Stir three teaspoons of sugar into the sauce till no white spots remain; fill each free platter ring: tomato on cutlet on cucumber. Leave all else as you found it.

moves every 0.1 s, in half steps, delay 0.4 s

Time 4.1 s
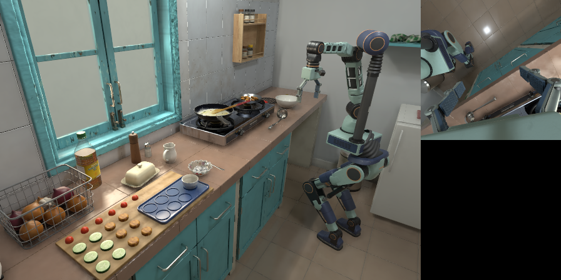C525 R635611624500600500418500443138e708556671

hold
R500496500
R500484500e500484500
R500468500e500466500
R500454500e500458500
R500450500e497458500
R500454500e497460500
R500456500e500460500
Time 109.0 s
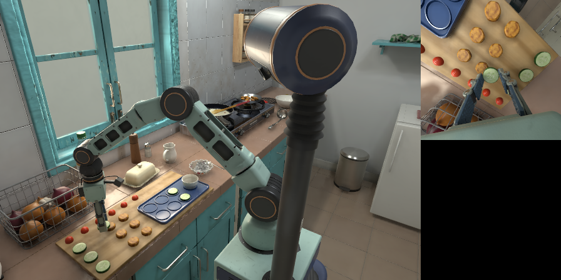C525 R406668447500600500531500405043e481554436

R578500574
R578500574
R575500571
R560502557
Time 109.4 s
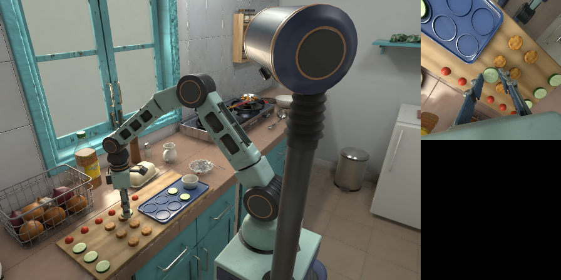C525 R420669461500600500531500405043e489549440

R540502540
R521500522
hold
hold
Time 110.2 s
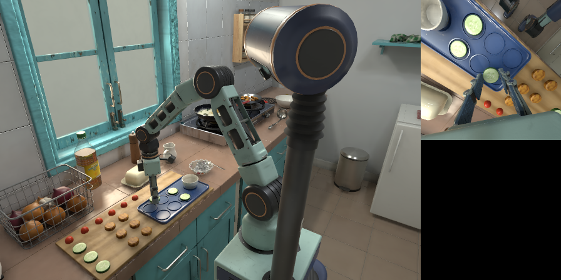C525 R441669481500600500531500405043e501545447

R517508527
R523512535
R523516538
R517518527
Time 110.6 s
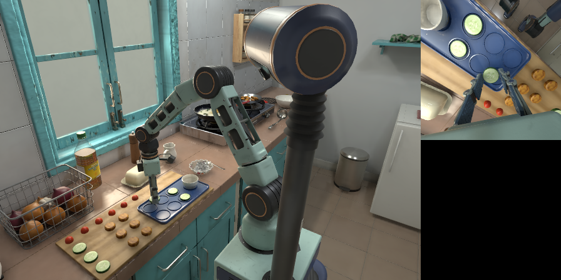C525 R441669481500600500532500405043e501545447

R509518516
R504516505500500500500
R500514500500500500506
hold
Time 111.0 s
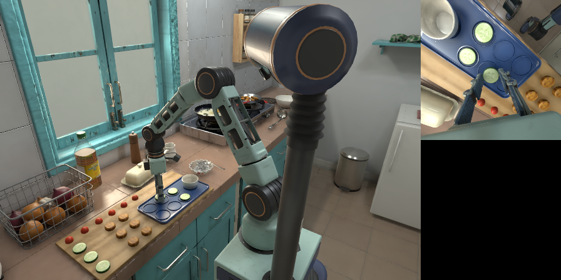C525 R445672489500600500531500405043e502546451

hold
R500500500
hold
hold
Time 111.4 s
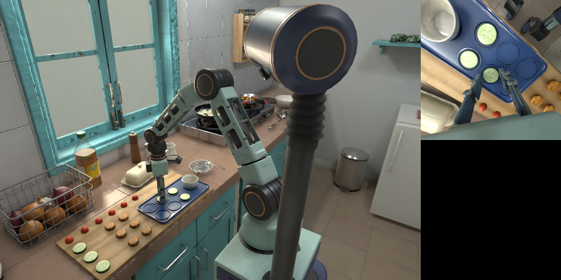C525 R446675490500600500531500405048e501548453

R499478498
R497458492500500500506
R486458461
R471472427
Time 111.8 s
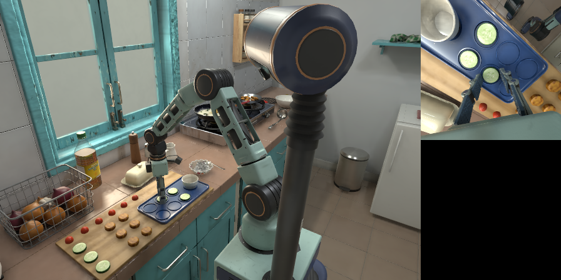C525 R446675490500600500531500405049e501548453

R462486406
R460498400
R459506398
R458506397
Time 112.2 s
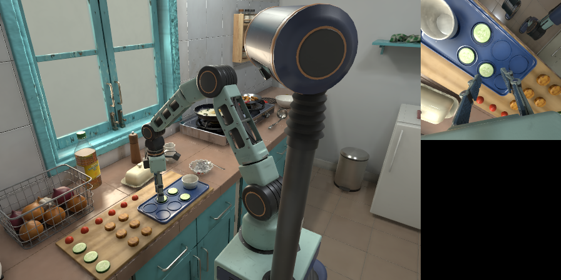C525 R444668484500600500531500405055e503545449

R459504398
R458504397
R459506398
R460506400
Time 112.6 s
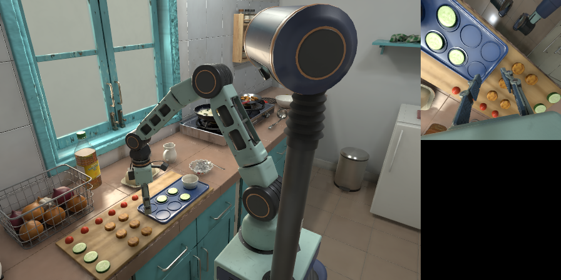C525 R435668462500600500531500405055e500542440

R459504398
R460504395
R460506395
R459504401
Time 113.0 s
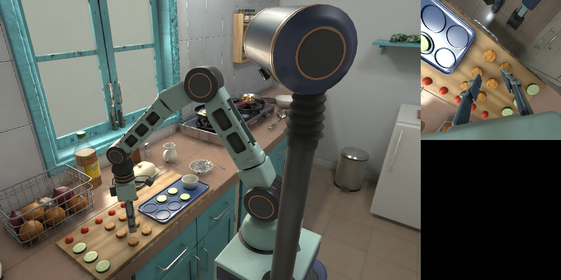C525 R427669440500600500531500405055e494543432

R468504419
R478502444
R489502471
hold
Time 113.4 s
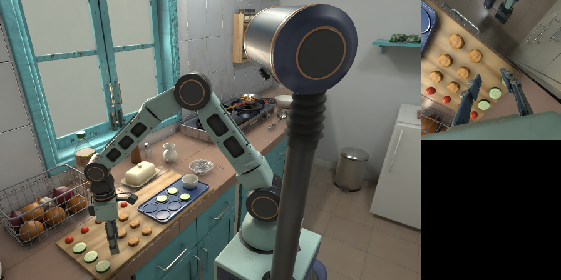C525 R418670417500600500531500405055e488545424

hold
hold
hold
hold
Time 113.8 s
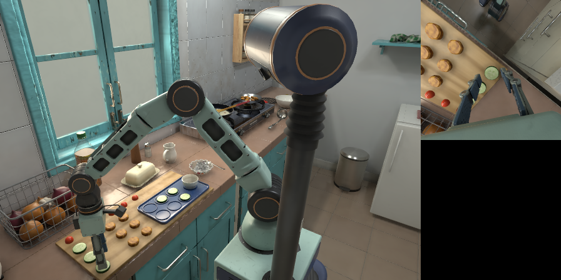C525 R414670406500600500531500405055e483548419

R496514498
R494528495
R495534496
R499528498
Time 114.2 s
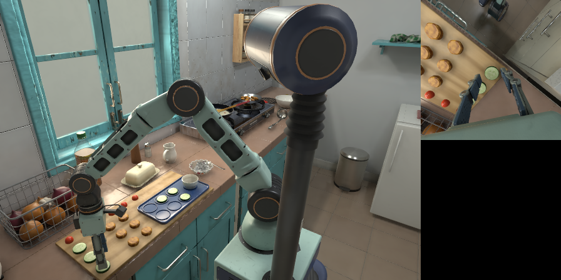C525 R414670406500600500531500405055e483548419

R500518500
hold
hold
R500498500500500500488
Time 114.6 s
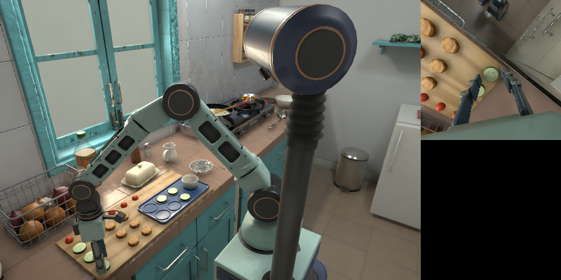C525 R413676406500600500531500405055e480550419

hold
hold
hold
hold
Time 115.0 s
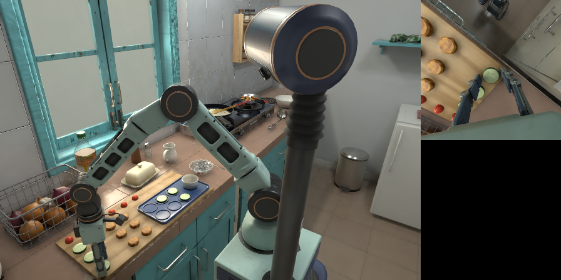C525 R413677406500600500531500405055e479551419

hold
R501478502
R507458510
R525454537
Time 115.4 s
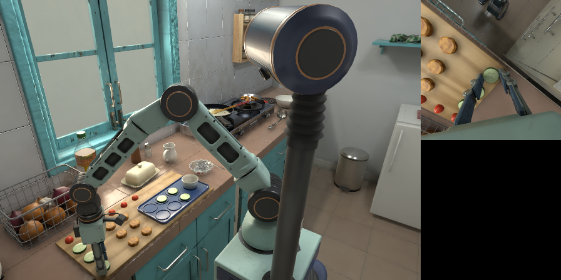C525 R413677405500600500531500405043e479551419

R544468567
R553484585
R558496591
R561500592
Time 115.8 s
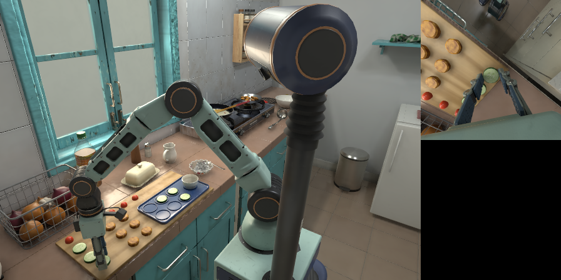C525 R414671407500600500531500405043e482549419

R562500594
R559500593
R559500593
R561502592
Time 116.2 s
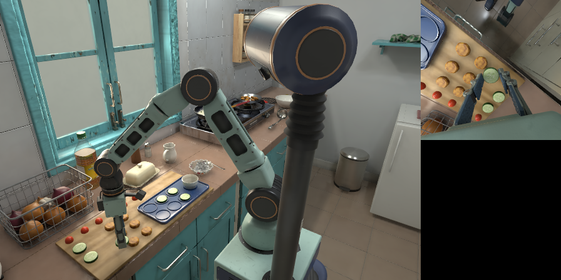C525 R426668426500600500531500405043e492542425

R560500590
R560500590
R558500591
R546502573
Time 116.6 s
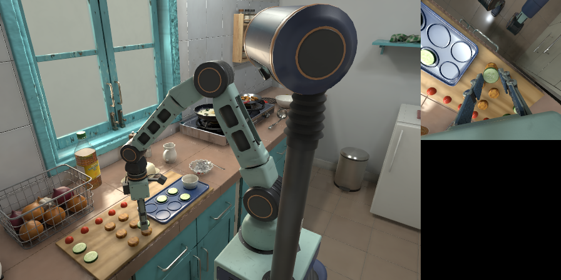C525 R441669449500600500531500405043e503539433

R533500551
R516500525
hold
hold
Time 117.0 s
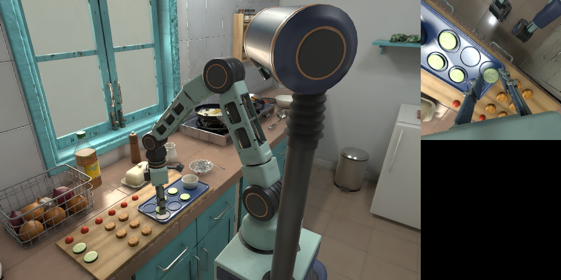C525 R452669467500600500531500405043e508538437

hold
hold
R510504513
R519508526
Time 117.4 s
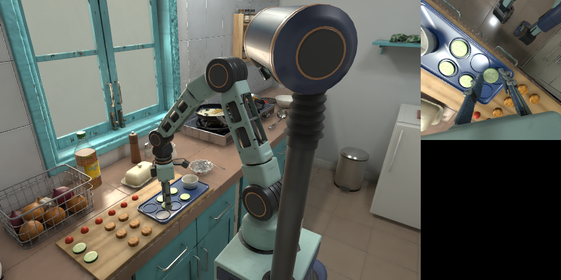C525 R455669471500600500532500405043e509538440

R526512535
R526514535
R518518524
R510520513
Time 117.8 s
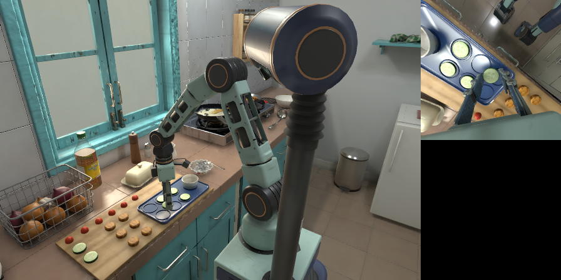C525 R456669473500600500532500405043e509538440

R504518505
R501514502500500500506
hold
hold
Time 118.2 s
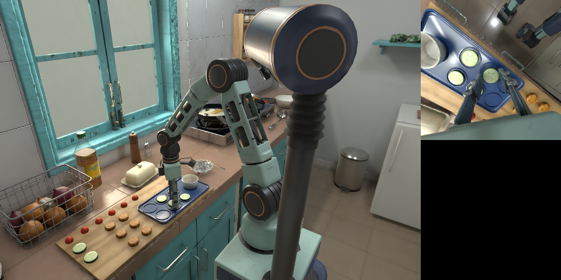C525 R461673479500600500531500405043e510539444

hold
hold
hold
R499478498
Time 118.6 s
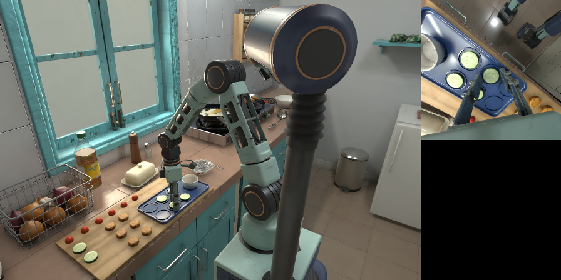C525 R461675480500600500531500405049e509541445

R494458495500500500506
R473458470
R447472445
R430488430
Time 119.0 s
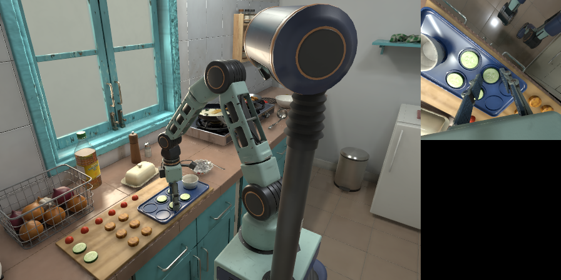C525 R461675480500600500531500405049e509541445

R426500423
R424506422
R424506422
R426506420
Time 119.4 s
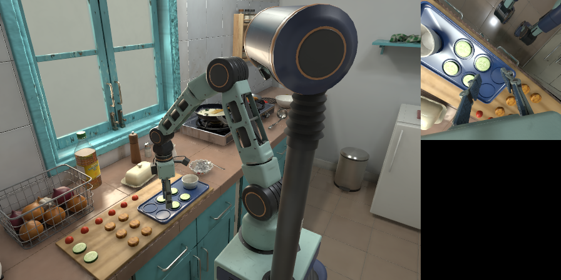C525 R453667472500600500531500405055e510538440

R424504422
R424504422
R424506422
R426506423
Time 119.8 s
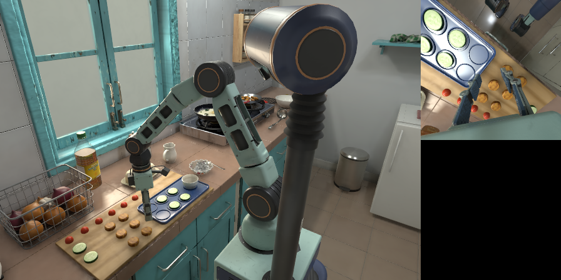C525 R437668454501600500531500405055e501540436

R424506422
R424506422
R428504424
R442504439
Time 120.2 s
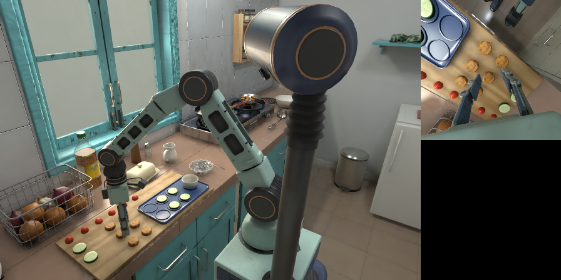C525 R420669437501600500531500405055e491545431

R458502457
R479502478
hold
hold
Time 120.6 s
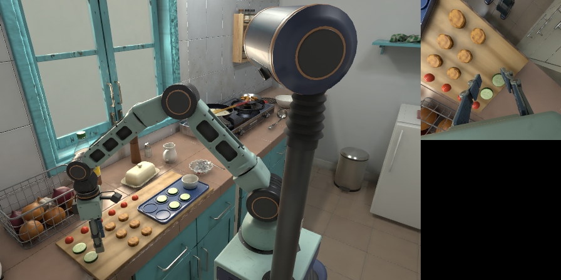C525 R405670420501600500531500405055e479552425

hold
hold
hold
R497506500501506502500
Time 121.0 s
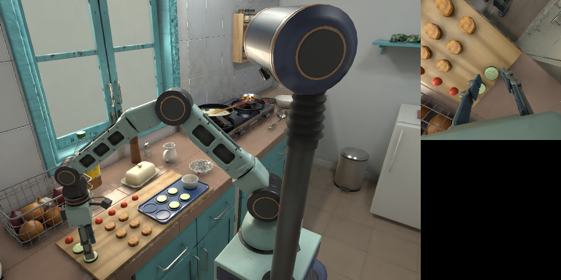C525 R401670415500600500531500405055e475555423

R494514499501512502500
R495522496500514500500
R496526498500512500500
R497526500500508500500
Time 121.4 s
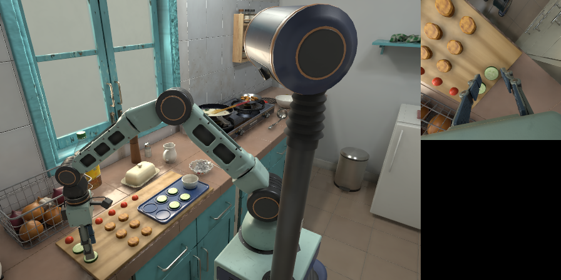C525 R401670415500600500531500405055e476555423

R500518500
R500510500500500500500
hold
hold
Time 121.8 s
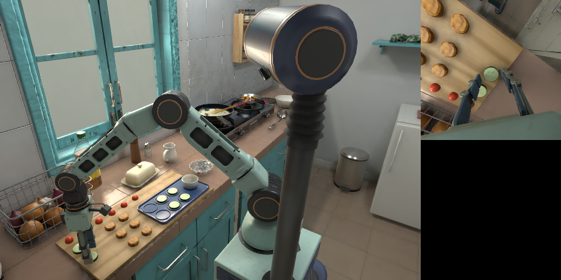C525 R400675415500600500522500402055e473557422

R500500500500500500488
hold
hold
hold
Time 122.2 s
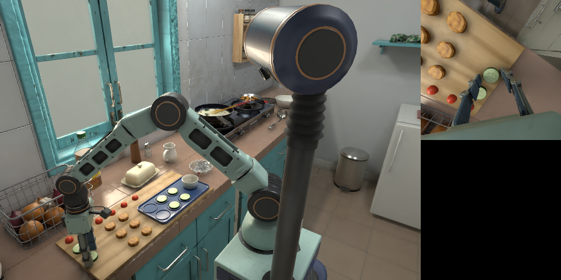C525 R400677415500600500521500402055e472558422

hold
hold
R501480502
R505462506
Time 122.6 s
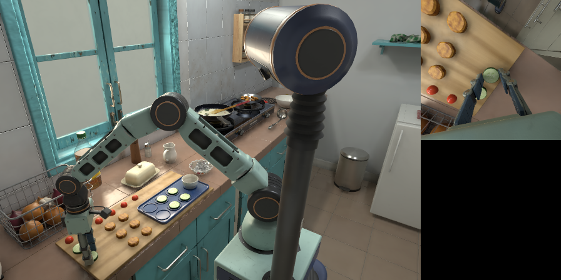C525 R400677415500600500521500402043e472558422

R519456533500498500500
R537464560500496500500
R547480580500496500500
R552494586499496498500
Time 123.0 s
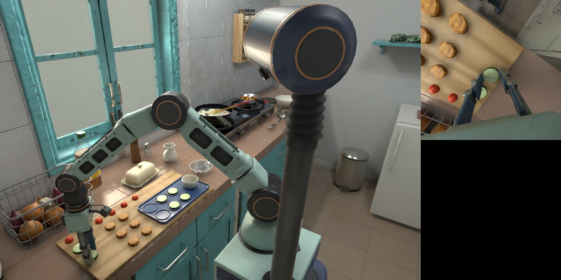C525 R400674415500600500521500402043e473557422

R553502588499494498500
R554502589500494500500
R555500591502496499500
R555500591502496499500
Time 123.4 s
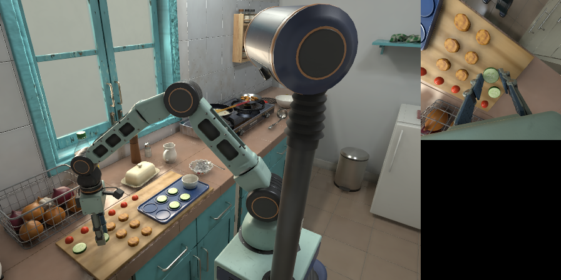C525 R408668429500600500524500403043e481551426

R554500589500494500500
R552500586500494500500
R541500569
R528502544502498499500
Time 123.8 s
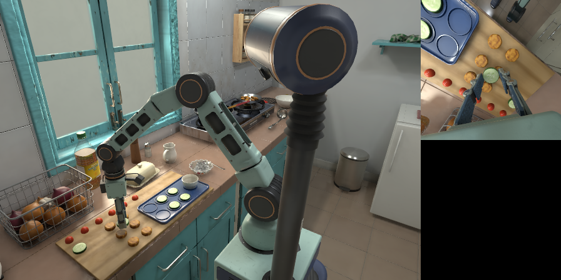C525 R420669449500600500528500404043e488547435

R514500522
hold
hold
hold
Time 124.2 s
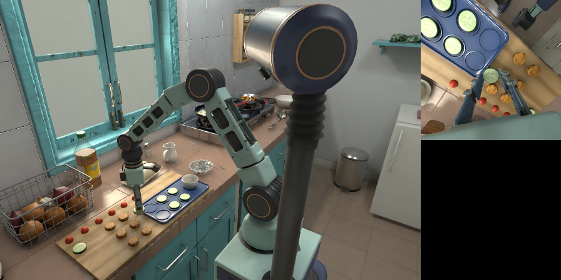C525 R430669465499600500531500405043e495546441

hold
hold
R508504514
R517508527
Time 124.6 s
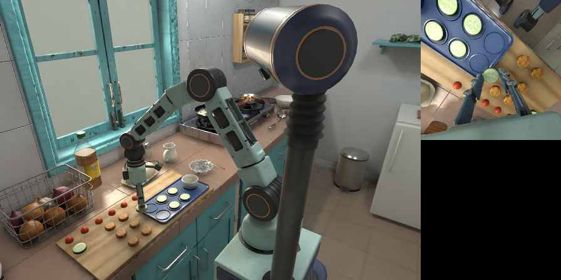C525 R431669467500600500531500405043e496545442

R525512537
R525516537
R519518526
R510520513
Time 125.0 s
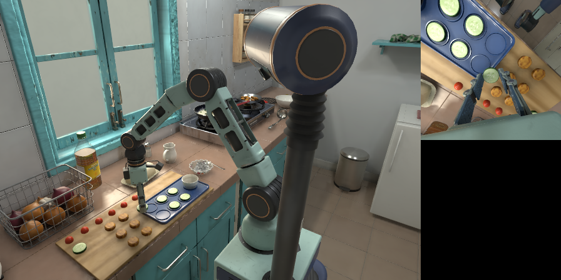C525 R432669469500600500531500405043e496545443

R502518503
R501514502500500500505
R500506500
hold
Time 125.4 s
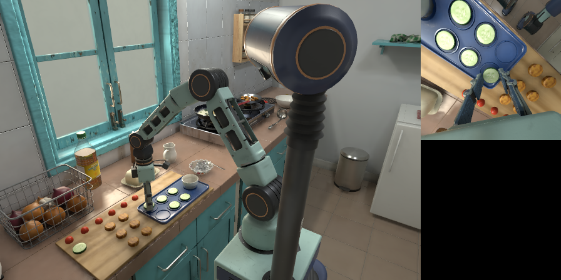C525 R436673476500600500531500405043e497547447

hold
hold
hold
R500482500
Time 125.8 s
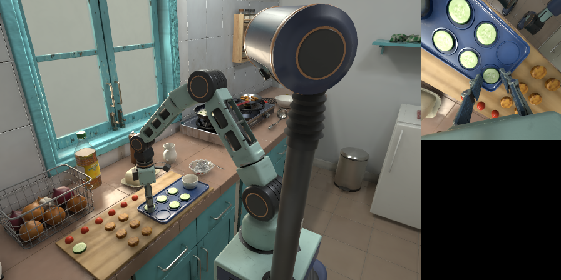C525 R436675476500600500531500405048e496548447

R496462495500500500507
R475458476
R451470451
R435486436
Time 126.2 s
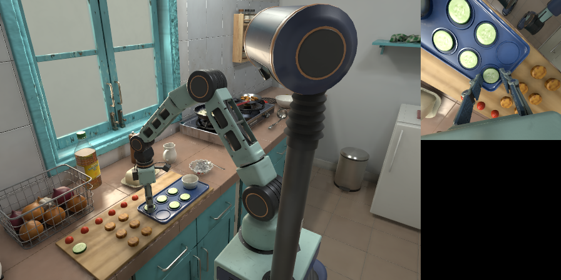C525 R436675476500600500531500405048e496548447

R432500428
R428506426
R428506426
R428506426
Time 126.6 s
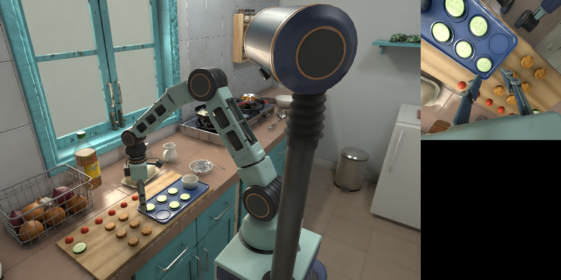C525 R429667469500600500531500405055e497546443

R428506426
R427506425
R428506426
R428506426
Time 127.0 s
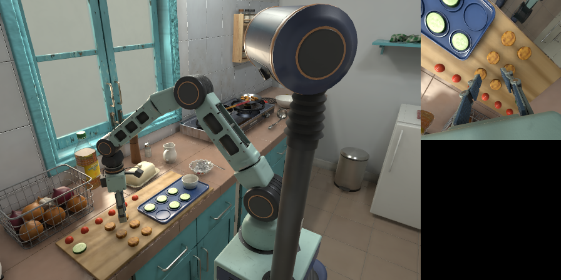C525 R414668452500600500531500405055e487550438

R430506430
R445506443
R463504463
R482502483
